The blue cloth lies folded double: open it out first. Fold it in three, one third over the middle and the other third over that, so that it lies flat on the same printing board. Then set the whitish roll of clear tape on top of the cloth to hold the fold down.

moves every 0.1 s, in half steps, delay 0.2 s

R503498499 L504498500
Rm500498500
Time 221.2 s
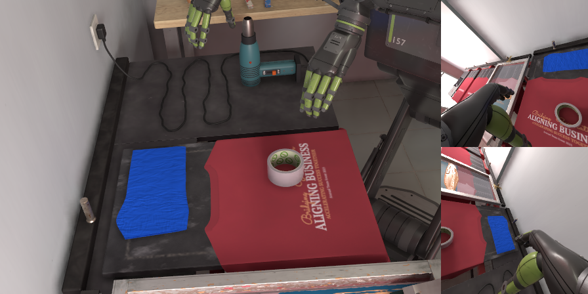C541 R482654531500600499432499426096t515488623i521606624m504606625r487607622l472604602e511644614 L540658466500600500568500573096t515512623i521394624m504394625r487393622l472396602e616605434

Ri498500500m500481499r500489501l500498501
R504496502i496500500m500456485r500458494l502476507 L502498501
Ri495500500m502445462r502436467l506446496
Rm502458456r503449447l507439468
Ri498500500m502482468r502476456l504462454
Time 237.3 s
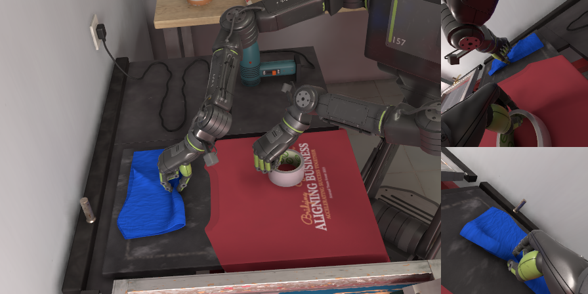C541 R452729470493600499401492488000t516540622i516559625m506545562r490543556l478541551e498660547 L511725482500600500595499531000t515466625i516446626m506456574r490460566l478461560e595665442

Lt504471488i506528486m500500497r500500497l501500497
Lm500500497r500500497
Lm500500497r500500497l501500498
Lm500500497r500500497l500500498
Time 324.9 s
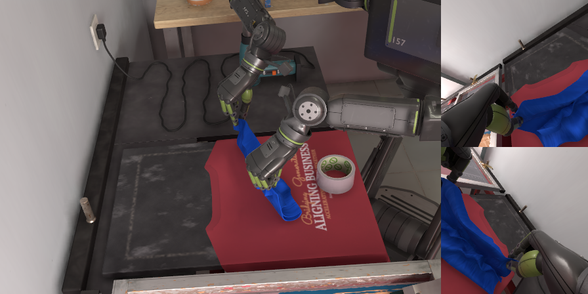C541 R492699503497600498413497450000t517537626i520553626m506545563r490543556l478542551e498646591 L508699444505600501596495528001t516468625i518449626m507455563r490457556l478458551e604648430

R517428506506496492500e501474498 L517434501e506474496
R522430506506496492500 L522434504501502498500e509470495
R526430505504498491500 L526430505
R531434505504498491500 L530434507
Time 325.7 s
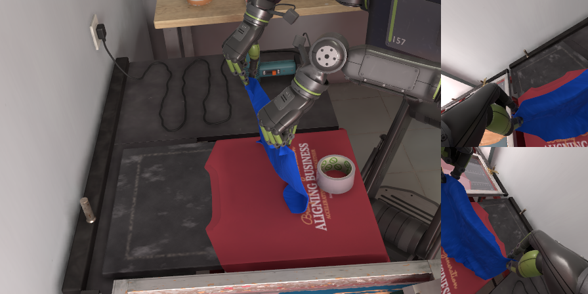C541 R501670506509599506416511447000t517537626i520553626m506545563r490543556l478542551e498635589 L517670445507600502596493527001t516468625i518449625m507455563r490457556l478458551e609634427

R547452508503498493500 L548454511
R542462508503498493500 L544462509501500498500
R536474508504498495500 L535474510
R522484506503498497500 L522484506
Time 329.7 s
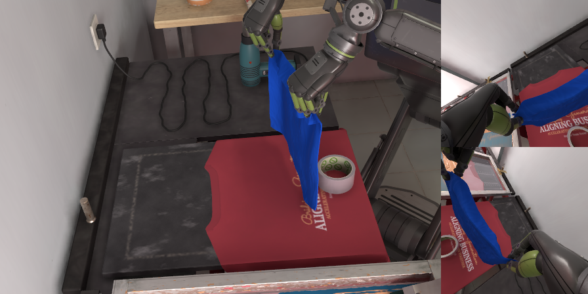C541 R516655509517598512419521446000t517537626i520553626m506545563r490543556l478542551e498627584 L531655449508600502596492527001t516468625i518449625m507455563r490457556l478458551e618626423

hold
hold
hold
hold
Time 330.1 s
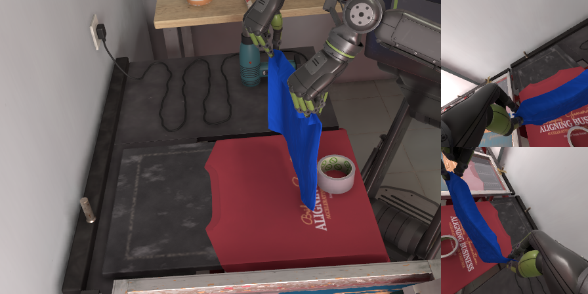C541 R516655509517598512419521446000t517537626i520553626m506545563r490543556l478542551e498627584 L531655449508600502596492527001t516468625i518449625m507455563r490457556l478458551e618626423

hold
hold
hold
hold
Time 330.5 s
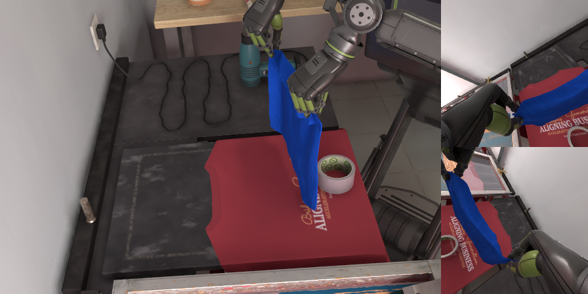C541 R516655509517598512419521446000t517537626i520553626m506545563r490543556l478542551e498627584 L531655449508600502596492527001t516468625i518449625m507455563r490457556l478458551e618626423

hold
R496518500502502505500 L495520497
R486538496506504511500 L483542494501500503500
R478550494506504511500 L475552493
R473552492504504511500 L471554491500500504500
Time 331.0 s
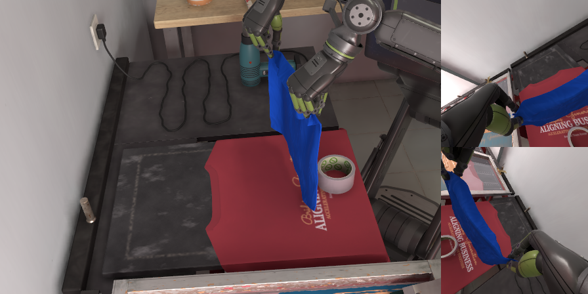C541 R515657509516598512418520446000t517537626i520553626m506545563r490543556l478542551e498628584 L530657449508600502596492527001t516468625i518449625m507455563r490457556l478458551e618627423

R468552492499506511500 L467552491497500505500
R466550493497506512500 L464550492497500507500
R466548493495506511500 L464548492497502507500
R464546492494506508500 L464548492498500508500
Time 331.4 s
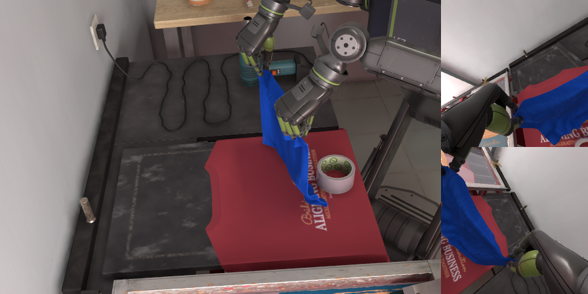C541 R507670507508599514414514451000t517537626i520553626m506545563r490543556l478542551e497634584 L522670447505600502596495527001t516468625i518449626m507455563r490457556l478458551e613635424

R462548491494506508500e502516510 L463548490498500508500
R463548490495506511500 L461548489498500508500
R463546490495506511500 L460548491497500505500
R460546491495506511500 L460546491497500505500
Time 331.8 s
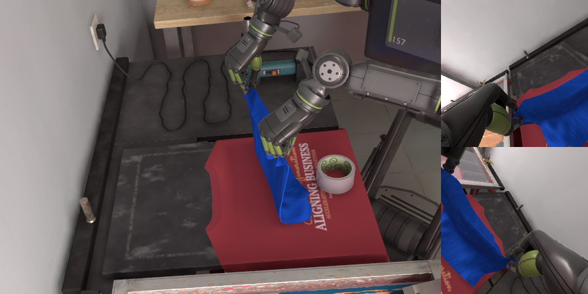C541 R498682505501599510411506454000t517537626i520553626m506545563r490543556l478542551e497638585 L512682444500600500596500527001t516468625i518449626m507455563r490457556l478458551e609642426

R459546492495506511500 L460546491498500508500
R460546491495504511500 L463548490498500508500
R462546491495504511500 L463548490497500507500
R462546491496504509500 L461546489497500507500
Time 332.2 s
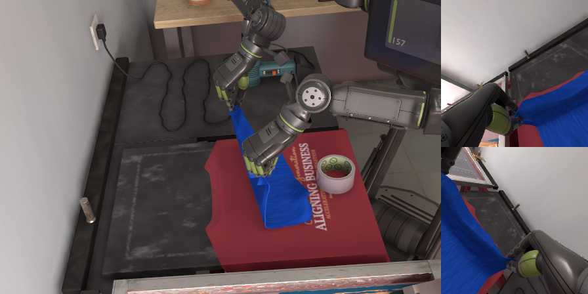C541 R488692503494600507409498459000t516537626i520553626m506545563r490543556l478542551e497643585 L503692442495600499596505527001t516468625i518449626m507455563r490457556l478458551e603649430

R460546491496504509500 L460544491498500508500
R463544490496504509500 L462544491498500510500
R468538492496502509500 L468540492497500507500
R477528494497502507500e498506490 L477530494497500505500
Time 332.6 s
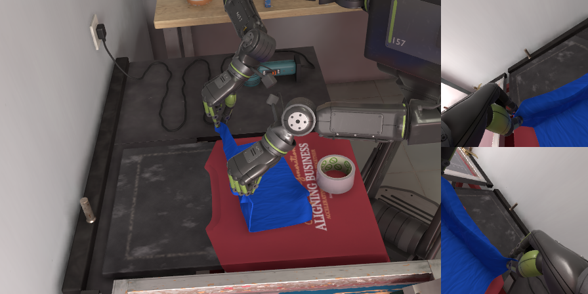C541 R478703500488599504408490462000t516537626i520554627m506545563r490543556l478542551e496647584 L493703440490599498596510527001t516467624i518449626m507455563r490457556l478458551e597655437

R488514497 L488512497
hold
hold
R504496502499500502500 L504498500499500502500
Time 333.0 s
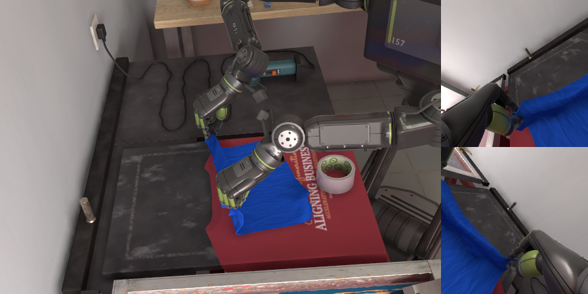C541 R473709499484599503408486463000t516537626i520554627m506545563r490543556l478542551e496648583 L488709439487599497596513526000t516467624i518449626m507455563r490457556l478458551e594658440

R502498501
hold
hold
L504496502
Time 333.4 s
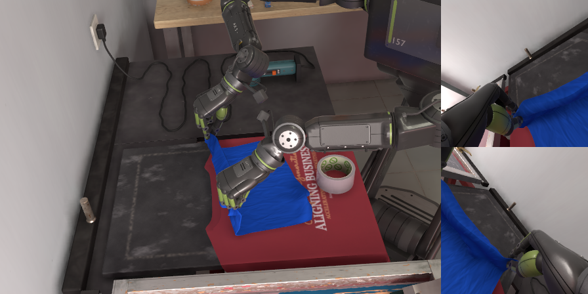C541 R473709499483599503408485463000t516537626i520554627m506545563r490543556l478542551e496648583 L488709439487599496595514526000t516467624i518449626m507455563r490457556l478458551e595658440

hold
hold
hold
hold
hold
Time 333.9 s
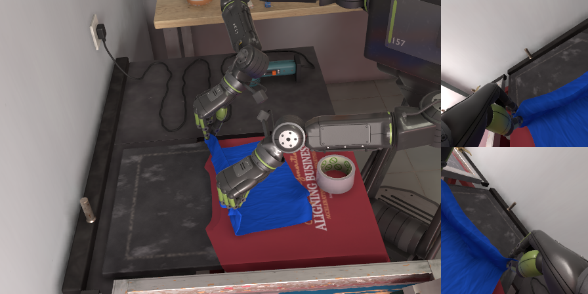C541 R473709499483599503408486463000t516537626i520554627m506545563r490543556l478542551e496648583 L488709439487599496595514526000t516467624i518449626m507455563r490457556l478458551e595658440

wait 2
R506514501497500505500 L508508502500500504500
R512532503493500510500 L513520501498500510500
R518538504491502514500 L521530503495500515500
R520534505492502518500 L526532505494500517500
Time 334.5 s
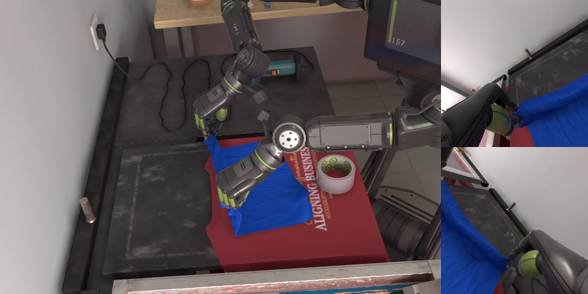C541 R474712499481598501409483463000t516537626i520554627m506545563r490543556l478542551e496650583 L489711439484599496595516526000t516467624i518449626m507455563r490457556l478458551e597660438

R525530507492502518500 L533534509496500518500
R532526508492502516500 L536532512496500518500
R532522508494500513500 L534526511496500518500
R527518508493500510500 L529518509496500514500
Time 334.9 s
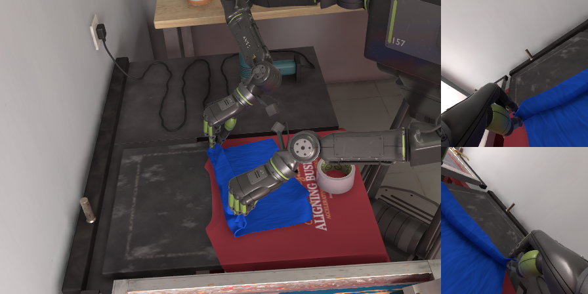C541 R478719500469595495411469466000t516538626i520554627m506545563r490543556l478542551e496656581 L494718440472596493592529526000t516467624i518449626m507455563r490457556l478458551e606668432

R515510505 L520510505497500507500
R506502501
hold
hold
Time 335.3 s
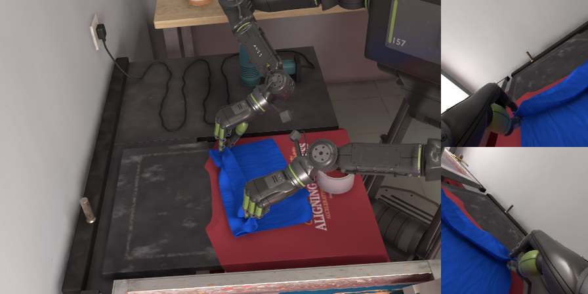C541 R482723501463593492413463468000t516538626i520554627m506545563r490543556l478542551e497658581 L498722441464593490589537525000t516467624i518448626m507455563r490457556l478458551e611673431

hold
hold
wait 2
R485484495503502495500 L491480496502500496500
R467468489504504486500 L477464492503500495500
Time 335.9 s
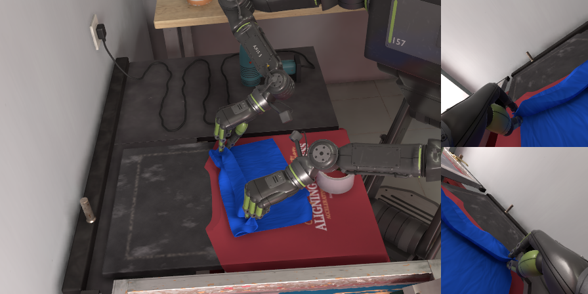C541 R482723501463593492413463468000t516538626i520554627m506545563r490543556l478542551e496658580 L498722441464593490589537525000t516467624i518448626m507455563r490457556l478458551e611673431

R457466484502504481500e497470505 L471458491502500492500
R451474482502504481500e496472498 L473464492502500492500
R446484479502504481500e496480489 L475464493503500493500
R444496479503504479500 L479470493503500495500
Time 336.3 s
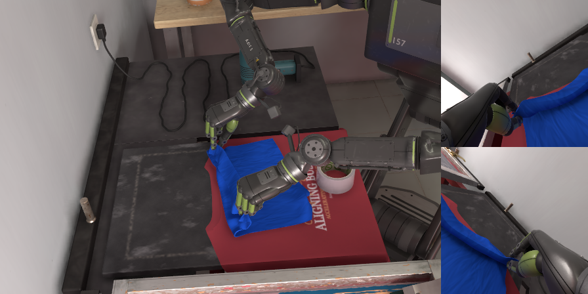C541 R474718498473596495409473469000t516538626i520554627m506545563r490543556l478542551e496653581 L493715440469595491591532526000t516467624i518449626m507455563r490457556l478458551e604665433

R448510478504504482500 L485476495500500496500
R455524477504504482500 L494488499
R464528481503504484500 L498492499
R474524486501502487500t500518493 L501494498
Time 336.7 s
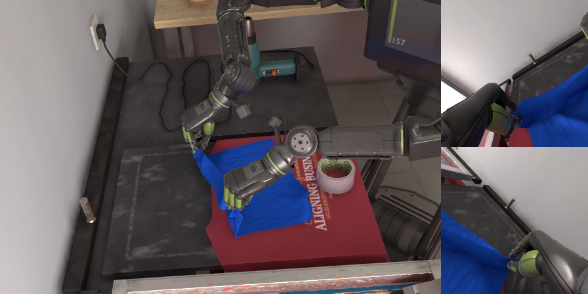C541 R463719494489599498405488472000t516537626i520554627m506545563r490543556l478542551e495652576 L489710439473596492592528526000t516467624i518449626m507455563r490457556l478458551e600660435

R485514493t500509496i498490496m500500502r500499502l500499501 L503494499500500500500
R494506499t499493499i496508500m500499507r500499503l501498505
R494500499t500482499i497522499m500500508r500498508 L504498502
R490494498t501480499i497524498m500500506r500499505l501498507
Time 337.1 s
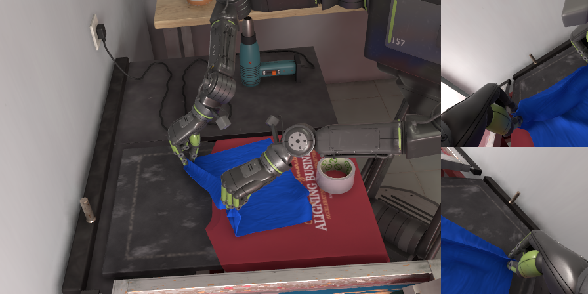C541 R458724491497600500404497473000t515537625i520553626m506545563r490543556l478542551e495653572 L488710438473596493592528526000t516467624i518449626m507455563r490457556l478458551e599660435

R487484494i498518499m500500505l500499504
R483474494t500494500i499507500r500500502
R480462495r500500502l500500501
R481454493501502498500i500499500r500500502e498480490
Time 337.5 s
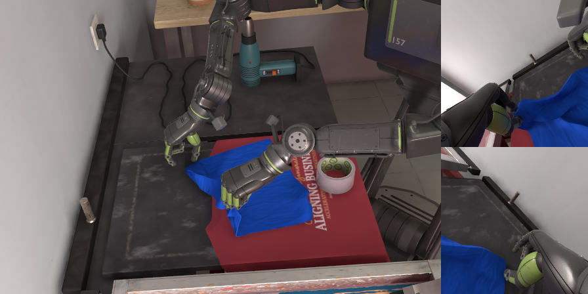C541 R455723491497600499404497473027t515518624i515576625m506544572r490541563l479539558e495653571 L488710438473596492592528526000t516467624i518449626m507455563r490457556l478458551e599660436

R484454482503500488500r500500502e496476470
R486458467507496479500
R495466454509494476500r500499501
R501474445507496475500
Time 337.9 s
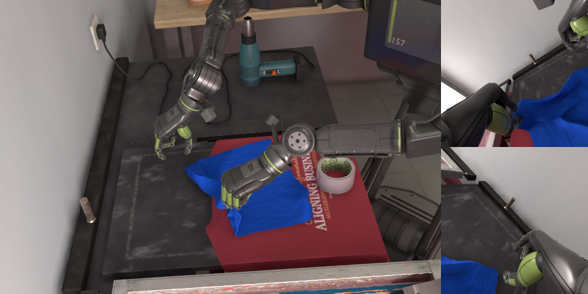C541 R451715488501600501404501473028t515517625i515577625m506544574r490541565l478539559e494649569 L488710438473596492592528526000t516467624i518449626m507455563r490457556l478458551e599660436

R505482441507496475500
R507488442508496477500
R508494449507496481500
R507494461505496485500
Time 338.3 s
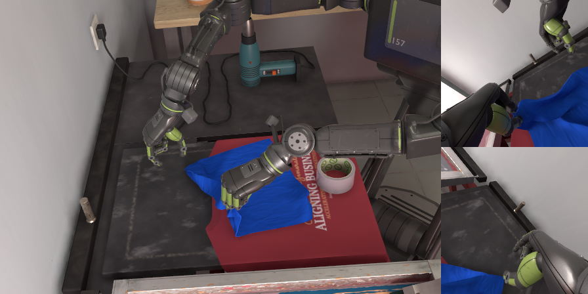C541 R451710476523597508408524470028t515517625i515577625m506544574r490540566l478539559e496648547 L488710438473596492592528526000t516467624i518449626m507455563r490457556l478458551e599660435

R507496481
R504496495501500498500
hold
hold
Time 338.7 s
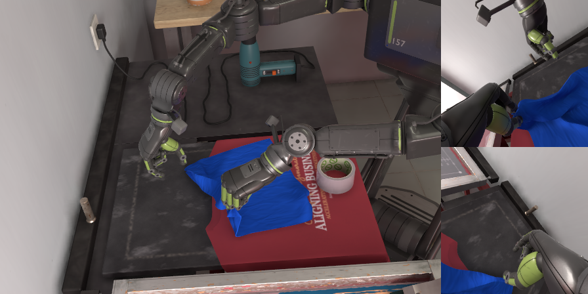C541 R452709468532594512412534468028t515517625i515577625m506544574r490540566l478539559e499649537 L488710438473596493592528526000t516467624i518449626m507455563r490457556l478458551e599660435

hold
R520504496493498490500t500495500i500505500
R536510493485496480500t500492500i500509500
R541512492481494474500t500492500
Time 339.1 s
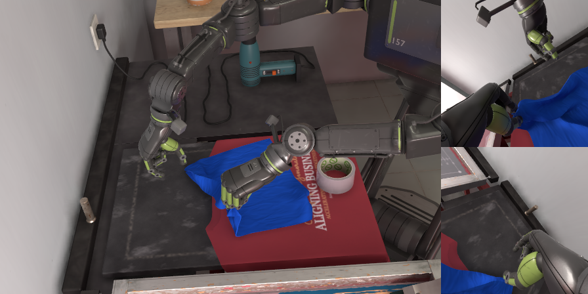C541 R453709468533594511412535468028t515517625i515577625m506544574r490540566l478539559e499649537 L488710438473596492593528526000t516467624i518449626m507455563r490457556l478458551e599660436

R541514492481494474500
R542514491481494474500i500501500
R542514491481494474500
R538518493484494477500
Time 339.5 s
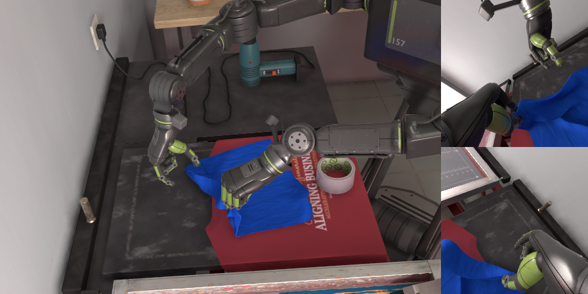C541 R461712466548588502420545460040t515509625i515585625m506544574r490540566l478539559e498653541 L488710438473596492592528526000t516467624i518449626m507455563r490457556l478458551e599660436

R535526496488496483500
R532532502e499518511
R532534508499500497500
R537526515
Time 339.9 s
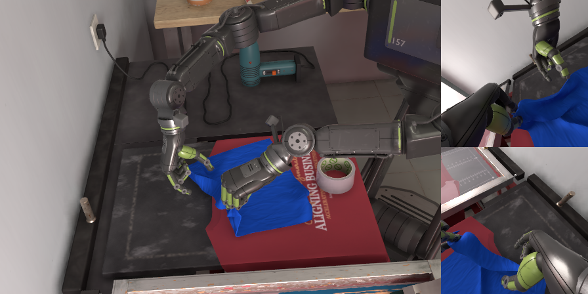C541 R470718464563577494431553451041t515508625i515585625m506544574r490540566l478539559e498659545 L488710438473596492592528526000t516467624i518449626m507455563r490457556l478458551e599660436

R543514522
R540490523
R535474520
R524466511
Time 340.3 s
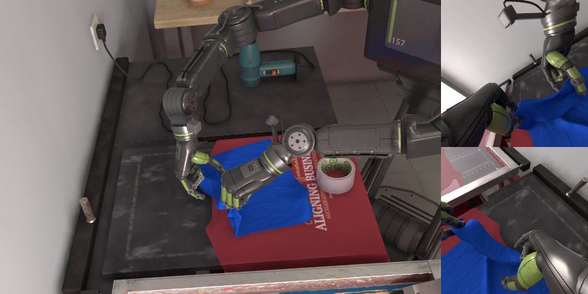C541 R477723468563577494431553451041t515508625i515585625m506544574r490540566l478539559e496661554 L488710438473596493592528526000t516467624i518449626m507455563r490457556l478458551e599660436

R513466506
R505476503
R504490500
hold
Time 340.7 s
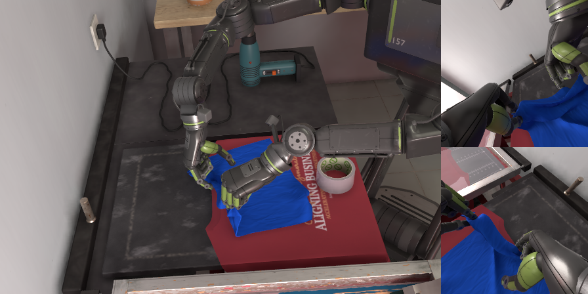C541 R481716470563578494431552451041t515508625i515585625m506544574r490540566l478539559e495658558 L488710438473596492592528526000t516467624i518449626m507455563r490457556l478458551e599660436

hold
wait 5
R503498499i500499500
R501500498498500499500t500505500i500494500m500500499r500500499
R501500498497500501500t500504500i500495500m500500501r500500501
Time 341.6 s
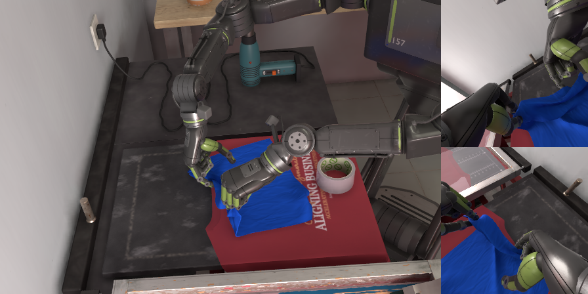C541 R481716470563577494431553451041t515508625i515585625m506544574r490540566l478539559e495658558 L488710438473596492592528526000t516467624i518449626m507455563r490457556l478458551e599660436

R501500498t500504500i500495500r500500501
R501502498499500502500t500503500i500496500m500500501
R501502498498500504500t500503500i500495500
R499502497t500503500i500495500
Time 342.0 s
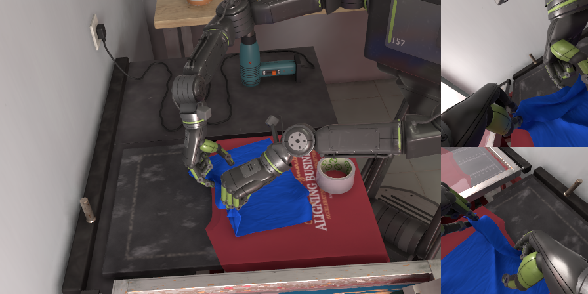C541 R481716469563577493431552450035t515512625i515580625m506544574r490540566l478539559e495658558 L488710438473596492592528526000t516467624i518449626m507455563r490457556l478458551e599660436

R499502497t500504500i500495500
R501502498499500502500t500504500i500496500
R501500498498500504500t500505500i500495500
R498502499t500505500i500496500
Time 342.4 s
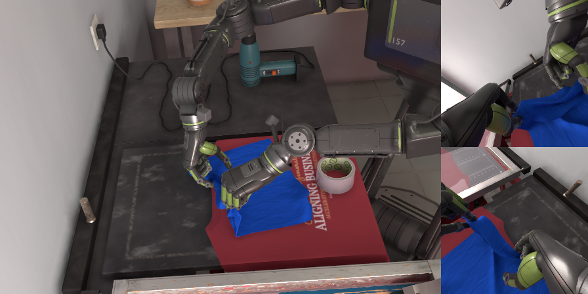C541 R480718469562578493430551450029t515515625i515574625m506544575r490540567l478539559e496659557 L488710438473596492592528526000t516467624i518449626m507455563r490457556l478458551e599660436

R499502497499502502500t500505500i500495500
R501502498498502504500t500505500i500496500
R501502498t500505500i500495500
R501502498499500502500t500505500i500495500
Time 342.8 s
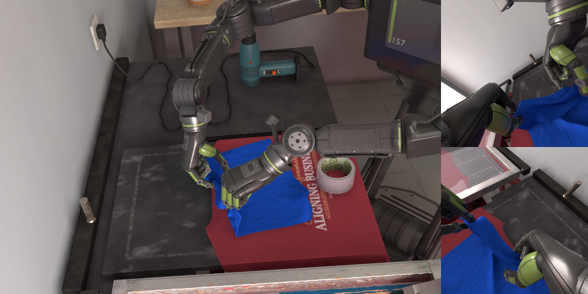C541 R479719468560579491429549450019t515522625i515569625m506544575r490540567l478539559e496660557 L488710438473596492592528526000t516467624i518449626m507455563r490457556l478458551e599660436

R499500497499500502500t500505500i500495500
R499500497498500504500t500505500i500496500
R499500497t499505500i500495500
R500502500t499505500i500496500
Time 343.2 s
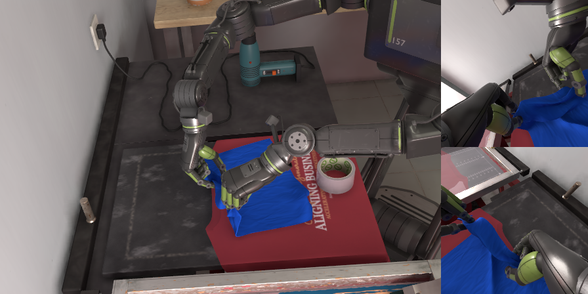C541 R478720468559580491428547449011t515527625i516563626m506544575r490540567l478539559e496660557 L488710438473596492592528526000t516467624i518449626m507455563r490457556l478458551e599660436

R501502498499500502500t500506500i501495500
R499502497498502504500t500506500i501495500
R499500497t500506500i500495500
R500498500499500502500t500506500i500494500
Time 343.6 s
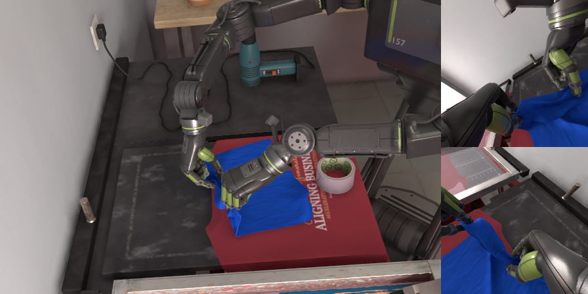C541 R478721467558581490427546449003t515533625i516559626m506544575r490540567l478539559e496660557 L488710438473596492592528526000t516467624i518449626m507455563r490457556l478458551e599660436

Rt500507499i501493499
Rt500509499i501492498
Ri501493498r500500499
Rt501514496i502488496m500500498r500500498l501500499
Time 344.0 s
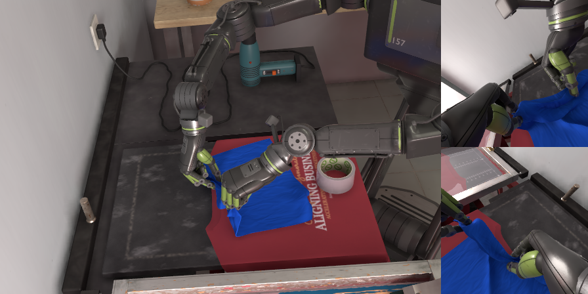C541 R477721467557582490426545449000t515535626i516556627m506544575r490540567l478539559e496660557 L488710438473596492592528526000t516467624i518449626m507455563r490457556l478458551e599660436

Rt502519493i503481493m500500497r500500497l501500497
Rt502520492i504479492m500500497r500500497
Rm500500497r500500497l501500497
Rm500500497
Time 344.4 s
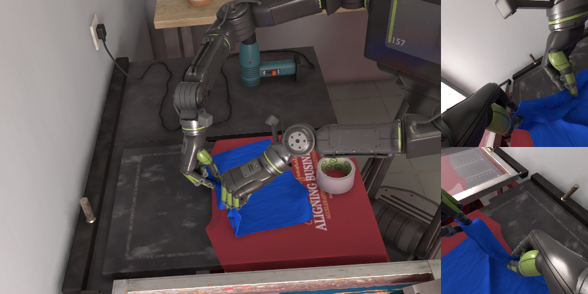C541 R477721467557582490426545449000t515537626i516556627m506544572r490540564l479539557e496660557 L488710438473596492592528526000t516467624i518449626m507455563r490457556l478458551e599660436

R506498501t502516494i503484494m500500498
R510498502t501504497i501496498m500500501r500500501l500500501
R510498502503502499500t500492499i499509499m500500504r500501503l500500502
R508496502504502495500t500489499i499513499m500500505r500501504
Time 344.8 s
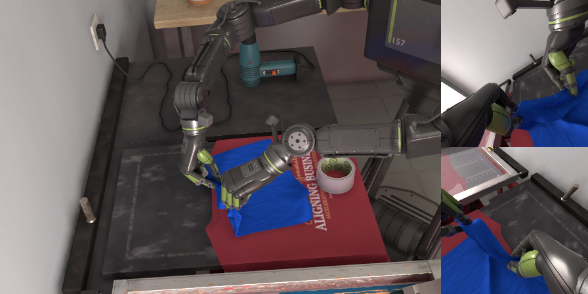C541 R478721467557582490426544449000t515537625i516555626m506544569r490540562l479539555e496660557 L488710438473596492592528526000t516467624i518449626m507455563r490457556l478458551e599660436

R504494502505502489500t500488500i499514499r500500502l500500502e501494483
R500492500508504482500t500493500i499508500r500500502l500500502
R498492499511506476500t500498500i499502500r500500501
R498492499512504475500
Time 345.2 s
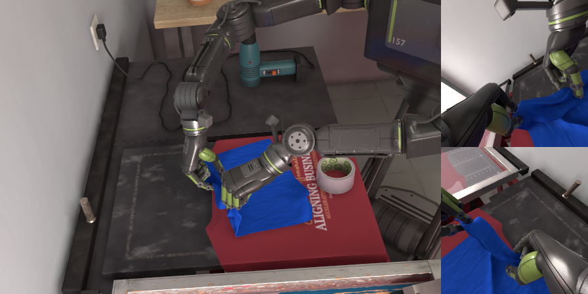C541 R478721467561578491428551452015t515525624i516568625m506544574r490540565l479539558e496660554 L488710438473596492592528526000t516467624i518449626m507455563r490457556l478458551e599660436

R496492500511504476500i500499500l500500501
R495492497508504477500
R495496497507504481500
R496496498505502485500
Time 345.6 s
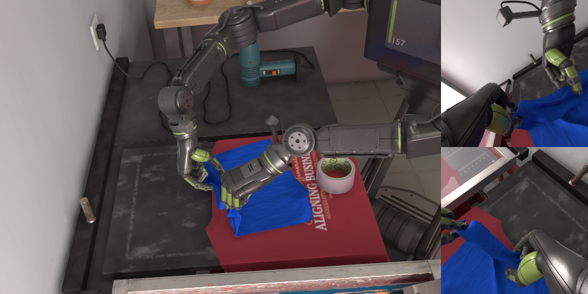C541 R478719467574567495437566459016t515525624i515569625m506544574r490540566l479539559e498660546 L488710438473596492592528526000t516467624i518449626m507455563r490457556l478458551e599660436

R500496500504502491500
hold
R505496503500500500500
hold
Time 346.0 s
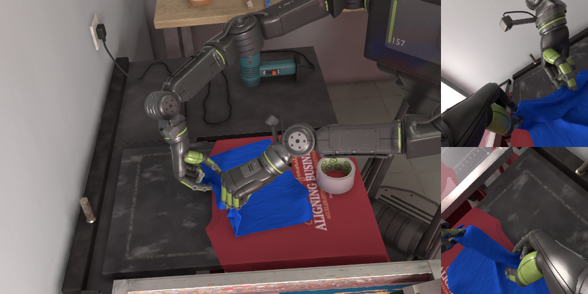C541 R477719467582558496445575463016t515525624i515569625m506544574r490540566l478539560e501661536 L488710438473596492592528526000t516467624i518449626m507455563r490457556l478458551e599660436

R504498502
hold
hold
R504502502t500503500i500498500
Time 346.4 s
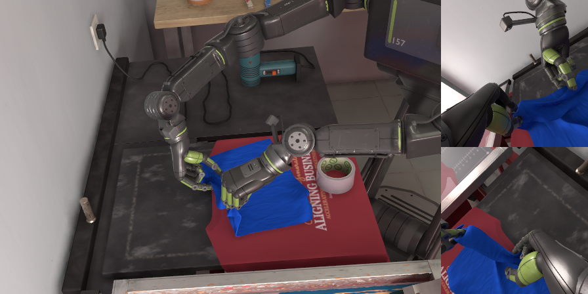C541 R477719467582558496445575463016t515525624i515569625m506544574r490540566l478539560e501661536 L488710438473596492592528526000t516467624i518449626m507455563r490457556l478458551e599660436

R504506502t501507499i501493499m500500498r500500498l500501498
R502506501t500505500i500495500m500499500r500500499l501500500
R503506499499500502500t500504500i500496500
R504506500499500506500t500502500i500497500m500500501r500500501
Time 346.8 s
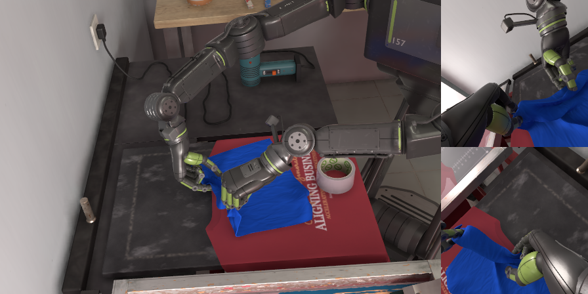C541 R477720467582558496445575463010t515529624i516565625m506544573r490540565l478539559e502662535 L488710438473596492592528526000t516467624i518449626m507455563r490457556l478458551e599660436

R504504502498502510500t500503500i500496500
R505502503495504515500t500502500i500498500
R507502503493504521500t500505499i500496499m500500499r500500499l500500499
R509502504492504527500t500510497i501490497m500500497r500500497l500500498
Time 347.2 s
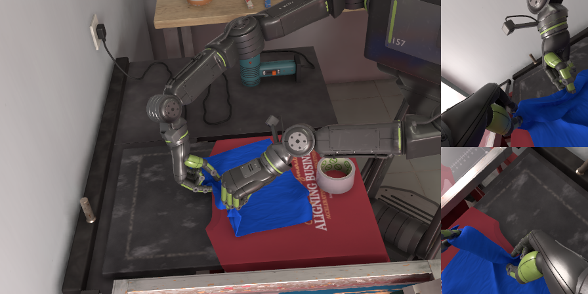C541 R476722466578562494441571462005t516532624i516561625m506543574r490540566l479539560e499662541 L488710438473596493592528526000t516467624i518449626m507455563r490457556l478458551e599660436

R510500502491506529500t501514496i502487496l500500497
R510498502490506526500m500500497r500500497e489486548
R508498502491504524500i502490496m500500497r500500497l501501497
R506498501493502515500i502489496m500500497r500500497
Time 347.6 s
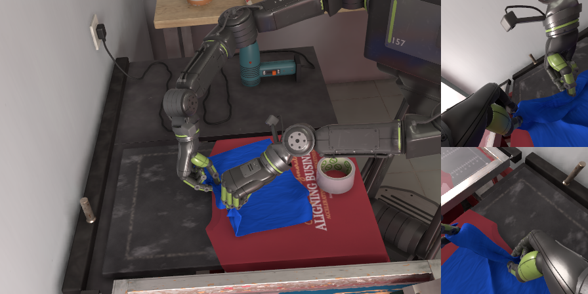C541 R477723467564576487426555461000t516538623i516557624m506544572r490540563l479539557e496660554 L488710438473596492592528526000t516467624i518449626m507455563r490457556l478458551e599660436

R504498500497502507500t501510497m500500497r500500497l501501498
Rm500500497r500500497l500500498
R504496500i502488496m500500497l500500498
R504496500m500500497r500501497l500500498
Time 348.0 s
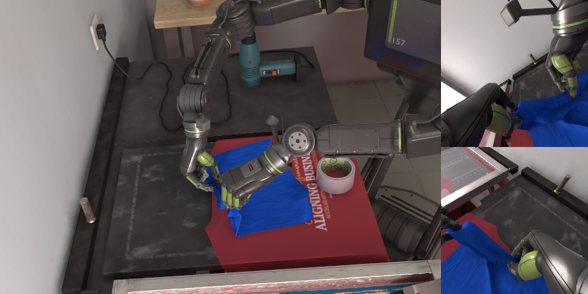C541 R477724466555582483420546461000t516539623i516557625m507544568r491540560l479540554e496659557 L488710438473596492592528526000t516467624i518449626m507455563r490457556l478458551e599660436

Rm500500497l500501498
R504494500t500510496
R513482501495496497500t500511496m500501498r499501499 L508494502
R523468502487494494500l500501499 L514494502
